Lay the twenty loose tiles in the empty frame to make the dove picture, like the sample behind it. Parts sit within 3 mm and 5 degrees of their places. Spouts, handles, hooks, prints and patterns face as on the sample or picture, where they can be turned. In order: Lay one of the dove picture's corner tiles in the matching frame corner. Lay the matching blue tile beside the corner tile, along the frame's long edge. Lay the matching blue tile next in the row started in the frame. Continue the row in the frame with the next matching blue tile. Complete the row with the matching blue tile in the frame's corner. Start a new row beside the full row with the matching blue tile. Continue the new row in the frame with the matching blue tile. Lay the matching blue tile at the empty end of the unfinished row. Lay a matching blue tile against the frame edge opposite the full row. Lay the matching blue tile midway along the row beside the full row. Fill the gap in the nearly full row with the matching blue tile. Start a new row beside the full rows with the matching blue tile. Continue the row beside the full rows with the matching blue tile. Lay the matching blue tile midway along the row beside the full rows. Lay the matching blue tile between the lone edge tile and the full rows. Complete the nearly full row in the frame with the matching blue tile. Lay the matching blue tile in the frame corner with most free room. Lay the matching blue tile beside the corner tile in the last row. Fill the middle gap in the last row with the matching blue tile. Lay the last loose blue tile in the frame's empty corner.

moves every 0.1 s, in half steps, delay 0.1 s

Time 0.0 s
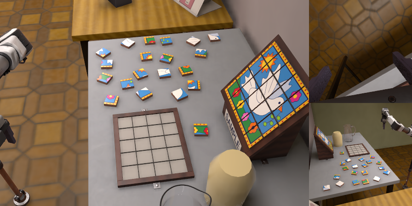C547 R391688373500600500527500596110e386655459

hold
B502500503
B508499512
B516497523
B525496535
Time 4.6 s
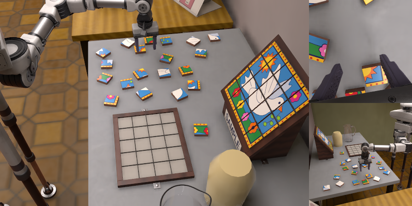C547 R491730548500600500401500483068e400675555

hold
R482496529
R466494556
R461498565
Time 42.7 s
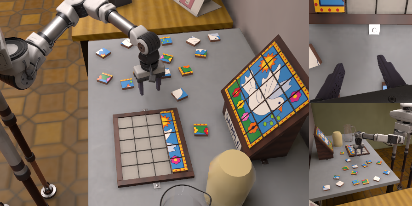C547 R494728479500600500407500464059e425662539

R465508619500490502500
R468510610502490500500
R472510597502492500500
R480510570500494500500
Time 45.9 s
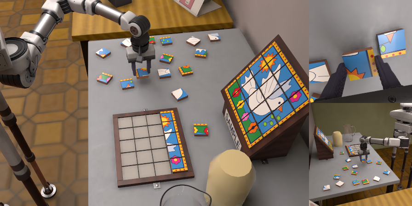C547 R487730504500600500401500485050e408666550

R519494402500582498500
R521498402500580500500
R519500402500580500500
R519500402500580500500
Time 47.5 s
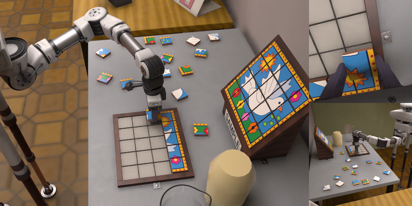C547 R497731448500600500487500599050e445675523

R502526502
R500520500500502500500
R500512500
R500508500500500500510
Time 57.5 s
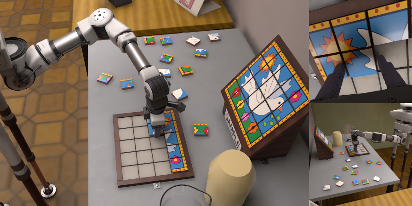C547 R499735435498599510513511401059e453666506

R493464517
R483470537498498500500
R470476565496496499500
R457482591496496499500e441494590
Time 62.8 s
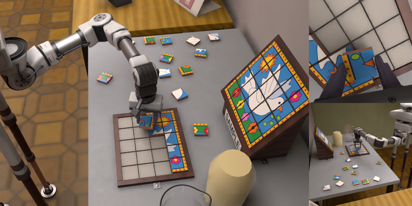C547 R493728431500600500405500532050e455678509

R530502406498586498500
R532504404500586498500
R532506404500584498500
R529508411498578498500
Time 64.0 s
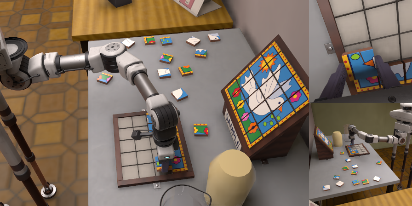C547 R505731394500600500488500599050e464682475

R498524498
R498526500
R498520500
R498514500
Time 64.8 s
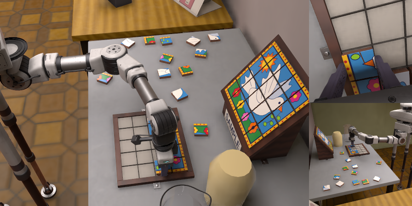C547 R504737394500600500488500599050e464684476

hold
hold
hold
hold
hold
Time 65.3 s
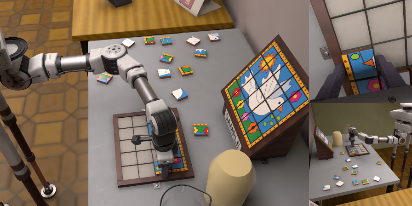C547 R504737394500600500487500599059e464684476

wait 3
R500484500
R498470502
R491468518500496500500
R479478538500490500500
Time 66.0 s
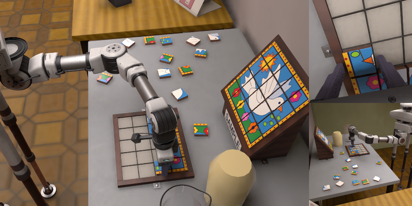C547 R504734394500600500488500599059e464683476

R466482568500484500500e491498572
R453484592500478500500
R444486608500474500500
R439488615502472502500
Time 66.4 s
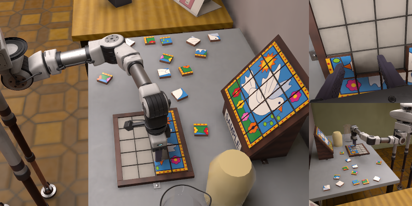C547 R497730407501600500477500597059e462682491

R439492615502470502500
R439494617500470502500
R439496617500472502500
R439498617500472502500
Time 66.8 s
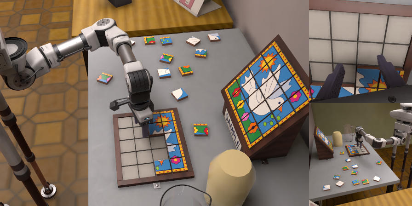C547 R483727435501600500454500589059e448680522

R439500617500472502500e414512602
R439502617500470502500
R439502617500470502500
R439502615500472502500e377476582
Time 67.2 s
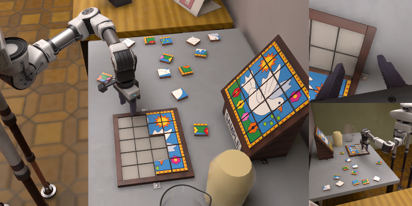C547 R472727456500600500439500579059e433682538

R439504615502472502500e367472573
R437506615502470500500e360494564
R439508615500470500500
R441508614500472502500
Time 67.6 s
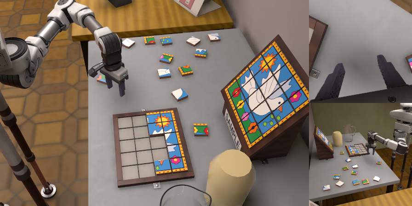C547 R458728484501600500422501562059e398681556

R445508605500474502500
R451510592500478500500
R464510570500484500500
R476510544500488502500
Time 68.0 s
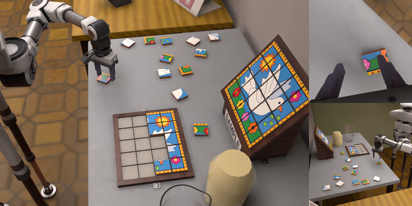C547 R447730505501600499412501547059e373686560

R489508520
hold
hold
hold
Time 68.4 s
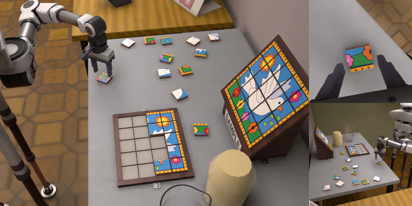C547 R444731509500600500410500544059e370686560

R505518503
R507536505
R505538503
R500528500
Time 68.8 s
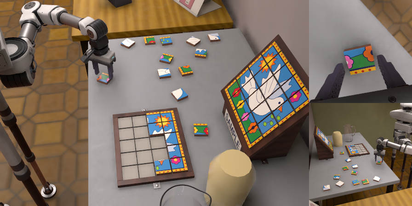C547 R445736510500600500410500544059e370688560

R500516500
R500508500
hold
hold
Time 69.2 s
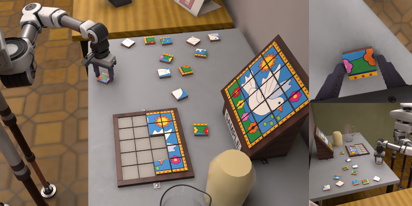C547 R445739510500600500410500544059e370690560

R500500500500500500487
hold
hold
hold
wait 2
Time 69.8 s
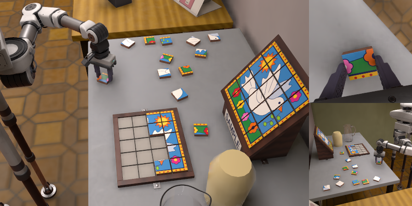C547 R445739510500600500410500544050e370690560

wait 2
R500480500
R501460496500498500500
R505460481500490500500
R510472462500478500500
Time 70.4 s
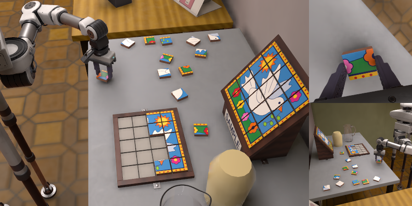C547 R446734509500600500410500543050e371688560

R520480432500460500500
R526482407500446500500
R532484390500436500500
R533488384500432500500
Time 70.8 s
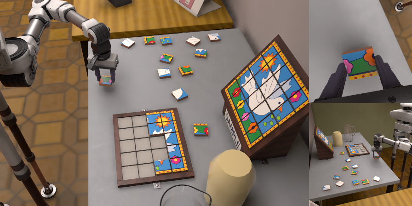C547 R451729490500600500400500506050e390677557

R535492381498430500500e623450455
R535494381498430498500e619454443
R535496381500430498500e615454434
R535498381500430498500
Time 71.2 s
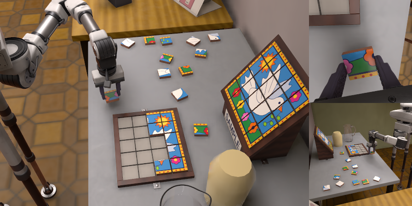C547 R457728468500600500407500462050e410668549

R536498381498430498500e609484419
R537500383498430498500e604502415
R535504383498430500500e593494407
R535504381498430500500e588508402
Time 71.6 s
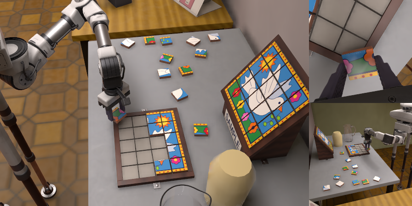C547 R464728443500600500438500422050e434663532

R535504381500430500500e580512399
R535506383500430500500e567502393
R532506392500434498500
R528508403498442498500
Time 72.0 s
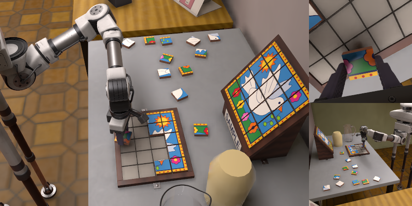C547 R472729415499600501490501401050e453663503

R522510430498458498500
R516510457500472498500
R507506481500486500500
hold
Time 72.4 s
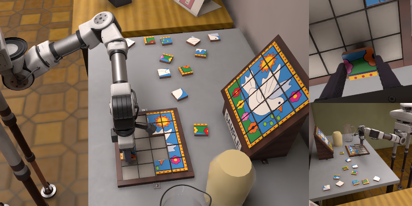C547 R475731404500600500512500401050e456662494

hold
hold
R502512502
R502522502
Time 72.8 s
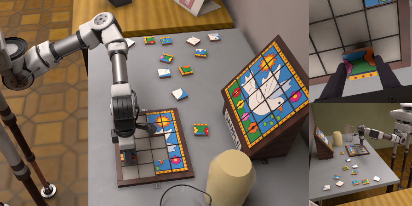C547 R475732404500600500513500401050e457663493

R502524502
R500520500
R500514500
R500508500500500500510
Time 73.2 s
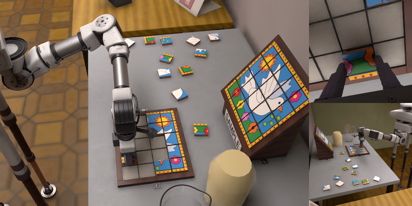C547 R475736404500600500512500401050e457665493

R500504500500500500509
hold
hold
hold
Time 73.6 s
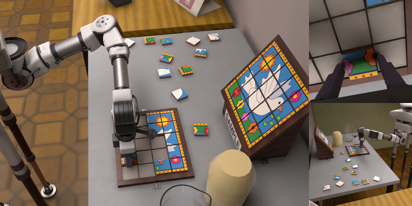C547 R475737404500600500512500401059e458665493

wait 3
R500480500
R500460500
R500454500
R500460500e499500504
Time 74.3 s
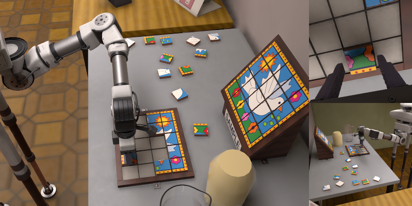C547 R475730404500600500513500401059e457662493

R500478502e503510504
R500492500
hold
hold
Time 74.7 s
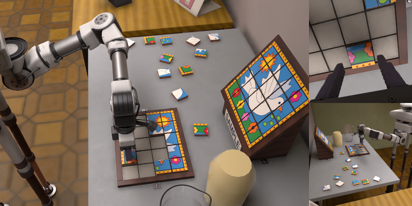C547 R475727404500600500513500401059e457663493

hold
B506502500
B518506499
R502502502 B531511499
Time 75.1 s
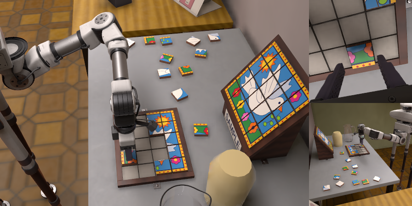C547 R476727405500600500512500401059e457663494

B543515499
B551518499
B557520498
B560520498
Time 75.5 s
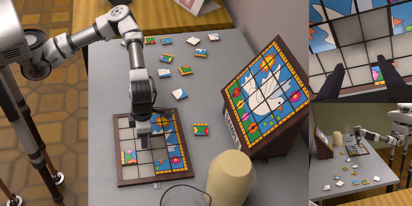C547 R490727419500600500512500401059e470663506

B560520498
B556519499
B549517499
B541514499
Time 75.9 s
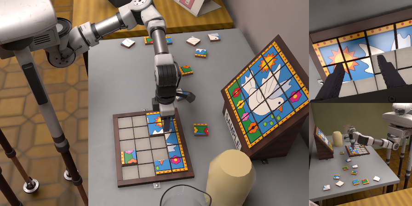C547 R510727436500600500512500401059e490663523

B530511499
B517506499
hold
hold
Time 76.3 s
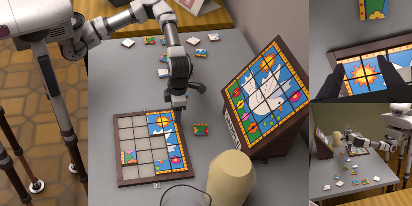C547 R518727444499600500511500401059e500663533

hold
hold
hold
hold
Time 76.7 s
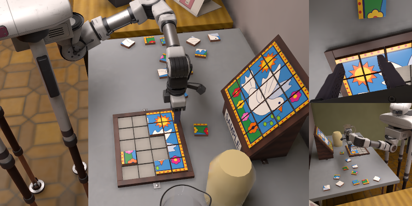C547 R517727444500600500511500401059e500663533

hold
R505500517500498500500
R510498541500494500500
R515496571500488500500
R520494594500484500500
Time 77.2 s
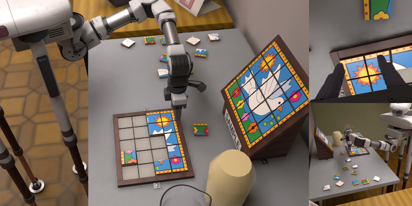C547 R519727448500600500513500401059e499663537

R525494611500482500500
R528496617500482500500
R528496619500482500500
R528496619502482500500
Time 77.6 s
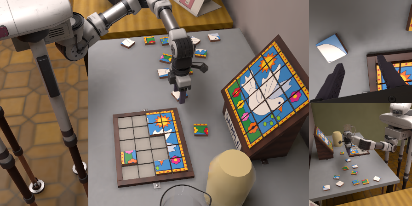C547 R525726473500600499527499404059e487662559

R526498619502482502500
R526500617500480500500
R528502617500480500500
R528502619502482500500
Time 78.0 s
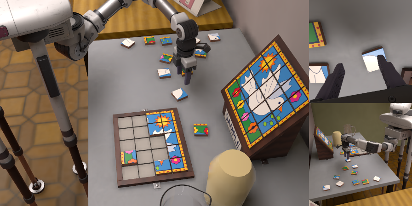C547 R531726498500600499541499409059e475663574

R528502619502482500500
R528504619500482500500e454516541
R528506619500480500500e459520537
R528508617500480500500
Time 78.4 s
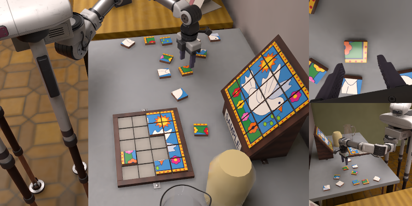C547 R536726521500600500551500414059e467665581

R528508617502482500500
R528508619502482500500
R528510619500482500500
R528512617500480500500
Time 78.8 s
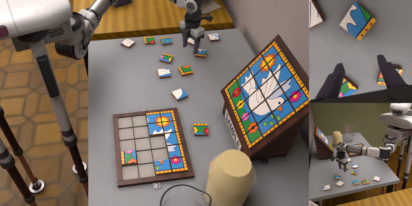C547 R542728546500600500563500422059e460668586

R527512609502482498500
R523510596502484498500
R517506570500490500500
R511504545500494500500
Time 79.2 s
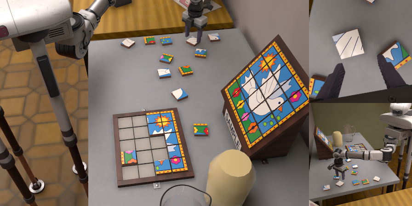C547 R548730571500600500573500432059e459672588

R505502521
R501502506502498500500
R500500500
hold
